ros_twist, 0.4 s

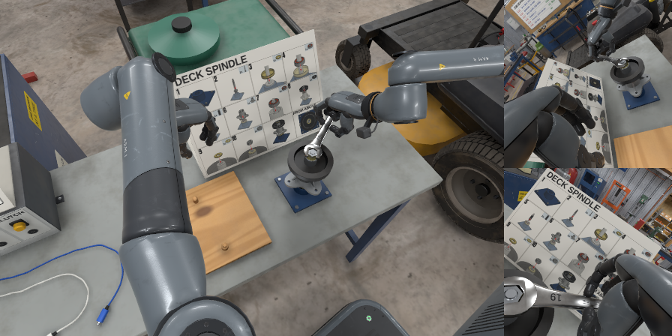R 589 -105 176, 15 12 -98, 99 -3 14, 4, tips 17 34 106, 26 65 112, 6 44 68, -13 42 60. L 664 218 284, -1 2 -100, -18 98 2, 34, tips 17 -22 123, 26 -72 125, 6 -72 124, -13 -40 67. Base. Camera 280 351 822, 43 -30 -85, -59 -81 -1

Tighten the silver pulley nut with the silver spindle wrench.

right_twist: {linear: {x: -0.030, y: -0.007, z: 0.000}, angular: {x: 0.00, y: -0.01, z: -0.32}}
right_gripper: {position: 0.000}
right_thumb: {thumb_x: 0.000, thumb_y: 0.000, thumb_z: 0.000}
right_index: {index_x: 0.000, index_y: 0.000, index_z: 0.000}
right_middle: {middle_x: 0.000, middle_y: 0.000, middle_z: 0.000}
right_ring: {ring_x: 0.000, ring_y: 0.000, ring_z: 0.000}
left_twist: {linear: {x: 0.000, y: 0.000, z: 0.000}, angular: {x: 0.00, y: 0.00, z: 0.00}}
left_gripper: {position: 0.034}
left_thumb: {thumb_x: 0.000, thumb_y: 0.000, thumb_z: 0.000}
left_index: {index_x: 0.000, index_y: 0.000, index_z: 0.000}
left_middle: {middle_x: 0.000, middle_y: 0.000, middle_z: 0.000}
left_ring: {ring_x: 0.000, ring_y: 0.000, ring_z: 0.000}
cmd_vel: {linear: {x: 0.000, y: 0.000}, angular: {z: 0.000}}
